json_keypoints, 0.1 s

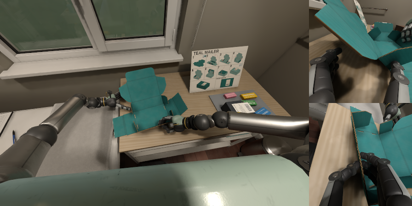R 392 -82 48, 29 71 -64, 87 8 49, 0, tips 0 -8 144, 23 6 147, 0 7 147, -23 8 147. L 610 141 39, 20 -96 -20, -98 -21 1, 126, tips 0 86 140, 23 -53 148, 0 -64 148, -23 -64 147. Base. Head -5 55. Camera 126 -6 669, 57 -5 -82, -9 -100 0
{"right": {"points": [357.0, -166.7, 125.2, 383.6, -82.4, 43.4, 401.0, -80.8, 53.2], "thumb": [0.0, -8.4, 143.7], "index": [23.0, 6.3, 146.9], "middle": [0.0, 6.9, 146.6], "ring": [-23.0, 7.6, 146.7]}, "left": {"points": [585.6, 255.7, 62.5, 538.1, 125.5, 39.2, 681.1, 155.5, 38.4], "thumb": [0.0, 85.8, 139.6], "index": [23.0, -53.4, 148.1], "middle": [0.0, -64.3, 148.4], "ring": [-23.0, -64.3, 147.2]}, "base": [0.0, 0.0, 0.000], "head": [-0.087, 0.961]}

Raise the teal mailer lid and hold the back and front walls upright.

{"right": {"points": [355.8, -166.3, 125.7, 382.2, -82.2, 43.6, 400.1, -80.6, 53.6], "thumb": [0.0, 4.2, 137.5], "index": [23.0, -0.1, 143.9], "middle": [0.0, -2.2, 142.6], "ring": [-23.0, -2.7, 141.9]}, "left": {"points": [612.5, 237.6, 63.2, 556.5, 111.0, 39.4, 701.2, 131.4, 38.5], "thumb": [0.0, 82.8, 141.1], "index": [23.0, -53.3, 148.2], "middle": [0.0, -64.2, 148.5], "ring": [-23.0, -64.0, 147.3]}, "base": [0.0, 0.1, 0.000], "head": [-0.085, 0.961]}
